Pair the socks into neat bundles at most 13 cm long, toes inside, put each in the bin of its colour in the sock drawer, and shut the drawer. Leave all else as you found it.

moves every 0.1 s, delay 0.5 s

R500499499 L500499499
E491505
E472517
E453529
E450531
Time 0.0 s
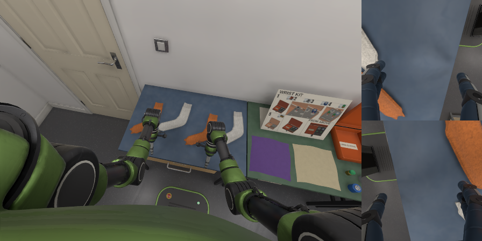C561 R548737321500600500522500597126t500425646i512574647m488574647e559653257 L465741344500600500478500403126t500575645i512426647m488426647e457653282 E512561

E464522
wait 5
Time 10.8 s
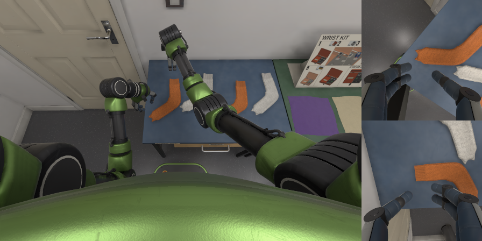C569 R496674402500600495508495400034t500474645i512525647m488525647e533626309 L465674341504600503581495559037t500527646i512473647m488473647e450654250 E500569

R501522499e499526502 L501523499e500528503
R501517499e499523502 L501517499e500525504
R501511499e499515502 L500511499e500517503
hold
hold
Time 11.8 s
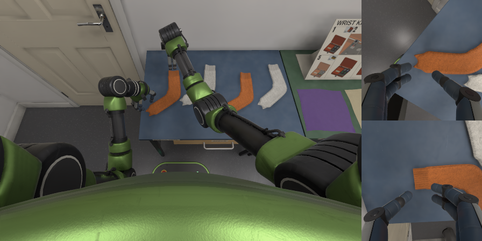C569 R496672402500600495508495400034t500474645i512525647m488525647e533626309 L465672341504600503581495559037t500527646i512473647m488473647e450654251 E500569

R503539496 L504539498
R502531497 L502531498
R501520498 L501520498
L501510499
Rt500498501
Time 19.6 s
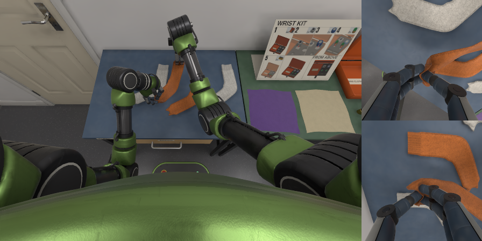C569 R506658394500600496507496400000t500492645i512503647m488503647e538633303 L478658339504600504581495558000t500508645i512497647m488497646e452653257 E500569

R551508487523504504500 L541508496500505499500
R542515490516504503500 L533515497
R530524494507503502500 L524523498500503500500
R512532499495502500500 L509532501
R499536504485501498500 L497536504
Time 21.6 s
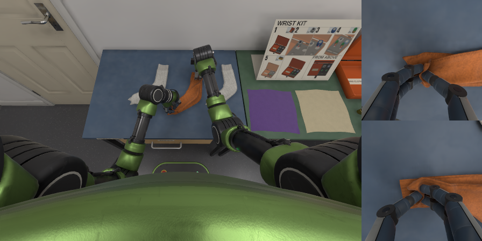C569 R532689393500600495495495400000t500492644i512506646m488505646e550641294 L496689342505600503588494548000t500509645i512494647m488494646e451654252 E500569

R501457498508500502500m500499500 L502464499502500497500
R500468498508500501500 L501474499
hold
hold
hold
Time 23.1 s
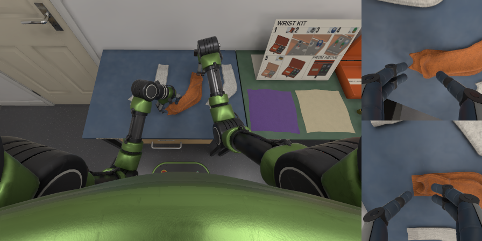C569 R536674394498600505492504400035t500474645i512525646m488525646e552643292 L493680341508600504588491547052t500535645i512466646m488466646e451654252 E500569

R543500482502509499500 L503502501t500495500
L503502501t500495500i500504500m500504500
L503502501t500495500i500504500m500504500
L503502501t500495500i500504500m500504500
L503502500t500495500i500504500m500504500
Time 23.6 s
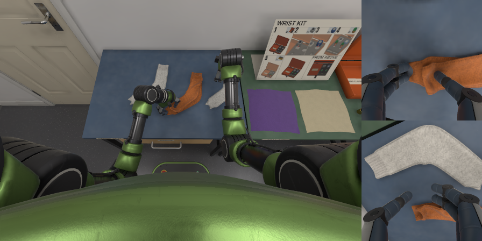C569 R561674384498599510476510403035t500474645i512525646m488525646e560649279 L492690343508600504589491545043t500530645i512470646m488470646e450654251 E500569

L503502500t500495500i500504500m500504500
L503502500t500495500i500504500m500504500
R500499499 L503502500t500495500i500504500
L503502500t500495500i500504501m500503501
L503502500t500495500m500503501
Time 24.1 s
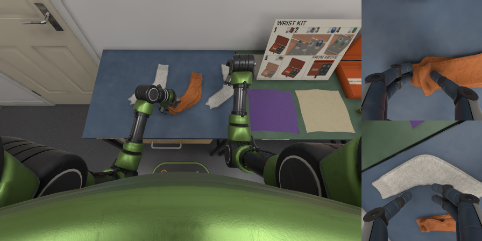C569 R572675379500599512468512406035t500474645i512525646m488525646e562650275 L493690344507600504589492545030t500523645i512476646m488475646e450654252 E500569

L503502500t500495500i500504500m500504500
L503502501t500495500i500505500m500504500
L503502501t500495500i500505500m500505500
L503502501t500496500i500505500
L502502500t500496500i500505500m500504500
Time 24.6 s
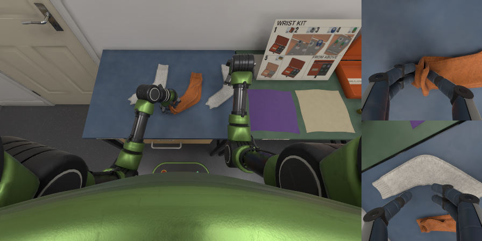C569 R571675379500599512468512406035t500474645i512525646m488525646e562650274 L495690344508600504589491545019t500516645i512481646m488480646e450654253 E500569

L502503500t500496500i500505500m500505500
Lt500496501i500505500m500505500
L501500500499500501500t500501500i500506499m500505500
L504487504496498503500t500502500i500507499m500505500
L508473509493495506500i500507499m500506500
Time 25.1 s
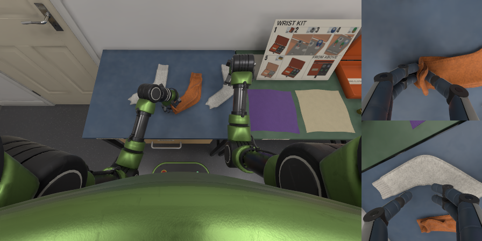C569 R571675379500599512468511406035t500474645i512525646m488525646e561650274 L496690345508600504589491545007t500510645i512487647m488486646e451654254 E500569

L515461517491493508500i500507499m500506499
L520457522491493509500i500507499m500507499
L524461527491493509500i500507499m500507499
L528467531491493509500i500503498m500502499
L531475535492493509500t500489495i500509495m500508496
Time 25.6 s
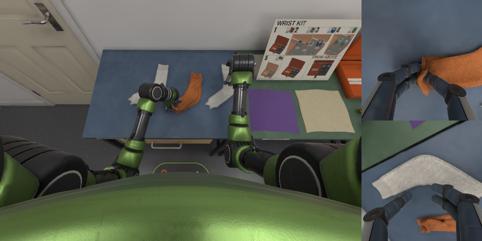C569 R572675379500599512468512406035t500474645i512525646m488525646e562650275 L497689345507600503589492545002t500509646i512491647m488490647e451654255 E500569

L533483538492493509500t500477488i500518490m500516491
L534492539492493509500t500468480i500526485m500525485
L534500540492493509500t500467478i500528483m500526484
L533510538492493510500t500468479
L530520536492493511500i500527484
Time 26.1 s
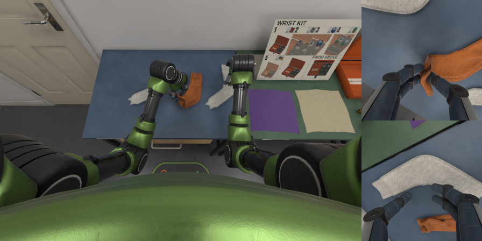C569 R571675379500599512468511406035t500474645i512525646m488525646e561650274 L504675354496600491584508553000t500512646i512495648m488495648e460650275 E500569

L525532529492493512500
L519538523493493511500m500525485
L512529515495495508500t500477486i500519489m500517490
L507515511t500491496i500505496m500504497
L504503510t500510501i500487500m500486500
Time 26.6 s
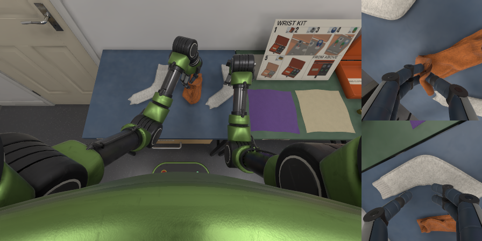C569 R571675379500599512468512406035t500474645i512525646m488525646e561650274 L518672369484596478576526559000t500509645i512495647m488496646e474637297 E500569

L503496511t500516501i500481500m500480500
L504489514t500519501i500480500m500479500
L505482516502500499500t500511500i500488500m500488500
L504472514507500496500t500503500i500497500m500497500
L501464507513500493500t500501500i500499500m500499500
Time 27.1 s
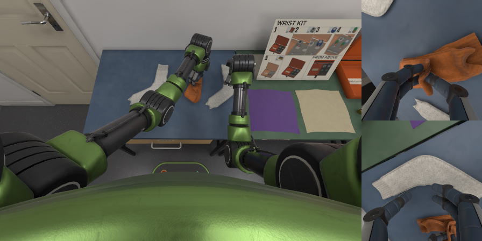C569 R571675379500599512468511406035t500474645i512525646m488525646e561650274 L526683378473590467566543562000t500509644i512495647m488495646e485622311 E500569

L493461496516501490500
R495498500t500495500i500505500m500505500 L484464484517503489500
R479498508497497500500 L471475470514505489500
R460499518494493500500 L462487458510507491500
R445500526491490500500 L455496451507508492500
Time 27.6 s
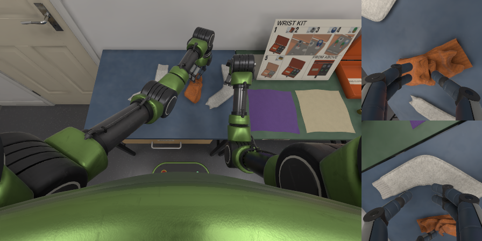C569 R571675379500599512468511406035t500474645i512525646m488525646e561650274 L528679384474591469566541563034t500526645i512475647m488475646e487616315 E500569

R438501529490489500500 L452500449505508492500
R436500529490489501500 L451501447505508492500
R436499529490489501500 L451501447505508492500
R436499529491489501500 L452501446505509492500
R439499527491489500500 L452500447505509492500
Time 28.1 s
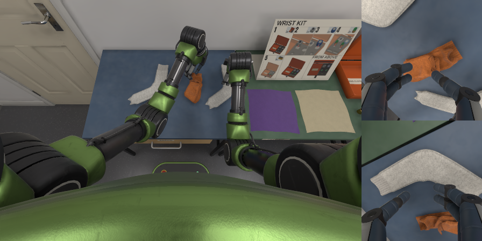C569 R567674381500600510471509405043t500469645i512530646m488529646e560649277 L522667379487599489573517566035t500527645i512475647m488475646e477635300 E500569

R455499519 L452501447505509492500
R475499510 L455501450505508492500
L468500462503506494500
R499499500500500501500 L483499478
L494499491
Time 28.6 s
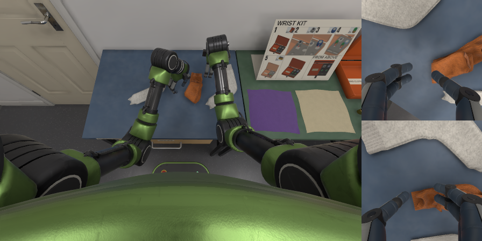C569 R542675393499600495486495401044t500469645i512530646m488530646e553641296 L503667359498600499581503558035t500527645i512475647m488475646e461649278 E500569

hold
hold
hold
hold
R499518497
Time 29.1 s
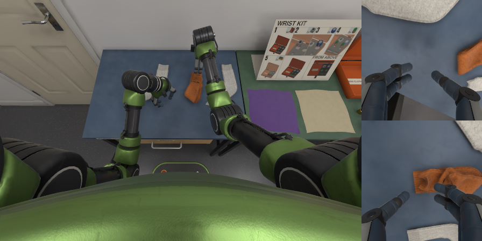C569 R531675398499599490492490401044t500469645i512530646m488530646e549635304 L488667343508600505586491549035t500527645i512475647m488475646e452653257 E500569

R499537496
R499546496500499500500
R500539497t500504500i500497500m500496500
R500524497t500505500i500496500
R500512496m500496500
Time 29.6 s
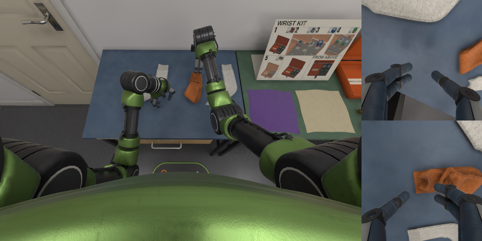C569 R531675398499599489492489401044t500469645i512530646m488530646e548635304 L487667342508600504587491549035t500527645i512475647m488475646e451653256 E500569

R500504496t500505500i500496500m500496500
R500503495t500504500i500496500m500496500
R500503494t500504500m500496500
R500503494t500504500i500496500m500496500
R500503494t500504500i500496500m500496500
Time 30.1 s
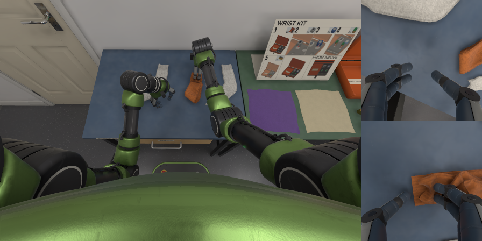C569 R531689398499599489493489401040t500472645i512529646m488528646e549636302 L487667342508600504587491549035t500527645i512475647m488475646e451653256 E500569

R500503494t500504500m500496500
R500503494t500504501i500496501m500496501
R500503494i500496501m500496501
R500503494t500504500m500495500
R500503493t500505500i500495500m500494500
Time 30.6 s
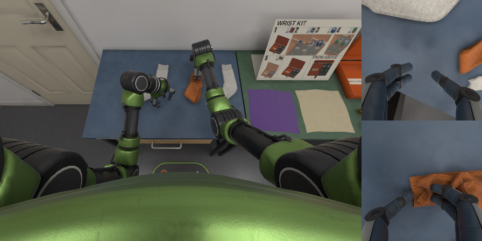C569 R531690397499600490493490401030t500477645i512523646m488523646e549637300 L487667342508600504587491549035t500527645i512475647m488475646e451653257 E500569

R500504493t500505500i500494500m500494500
R500503493t500504500m500494500
R500503494t500504500i500495500m500494500
R500504495t500504500i500495500m500494500
R500504496t500504500i500495500m500495500
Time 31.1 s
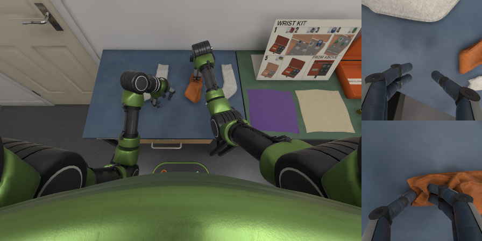C569 R531690396499600491493490401020t500481645i512518647m488518647e549638299 L487667342508600504587491549035t500527645i512475647m488475646e451653257 E500569

R500501496501500499500t500505500i500495500m500495500
R500487490506500499500t500505500i500495500m500499500
R499471483511500498500t500506500i500495500
R497459472515500498500t500501499i500494499m500501499
R496455463517500498500i500493499 L500499498501500500500
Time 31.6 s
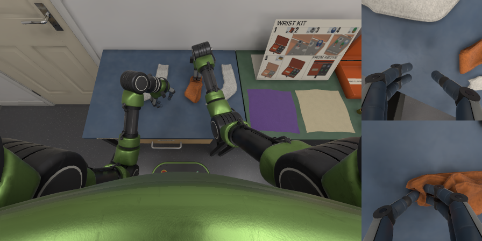C569 R530690394499599490493490401006t500487645i512511646m488510647e549639298 L487667343508600504587491549035t500527645i512475647m488475646e451653257 E500569

R496460454516500498500i500493499
R495468449516500498500t500510496i500495497m500494498
R495478445516500498500t500523489i500486492m500484493
R494489442516500498500t500533480i500478486m500476488
R494501441517500498500t500533477i500475484m500475486
